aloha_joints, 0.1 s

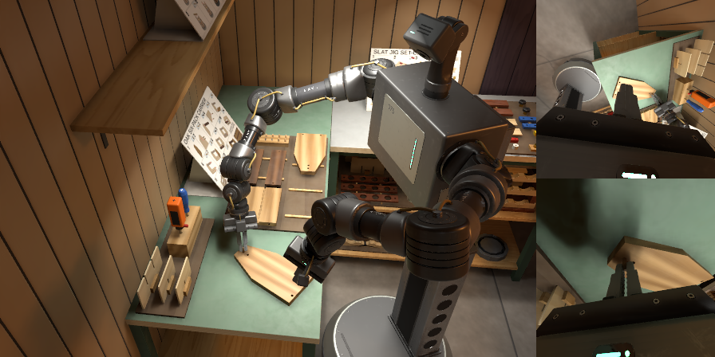R joints 74 25 -111 73 -41 5 -123, 569 -149 46, 5 37 -93, -99 13 0, 6. L joints 117 41 -124 122 -51 1 30, 499 224 310, 20 -23 -95, 63 -72 31, 0. Torso joints 909. Base. Camera 745 920 1264, -19 -74 -65, -96 27 -3
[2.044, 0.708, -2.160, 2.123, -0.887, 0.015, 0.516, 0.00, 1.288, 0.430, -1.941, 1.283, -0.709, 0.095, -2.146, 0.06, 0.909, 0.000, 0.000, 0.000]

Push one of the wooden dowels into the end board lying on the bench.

[2.043, 0.708, -2.160, 2.119, -0.886, 0.018, 0.513, 0.00, 1.282, 0.425, -1.943, 1.272, -0.706, 0.097, -2.150, 0.19, 0.908, 0.000, 0.000, 0.000]
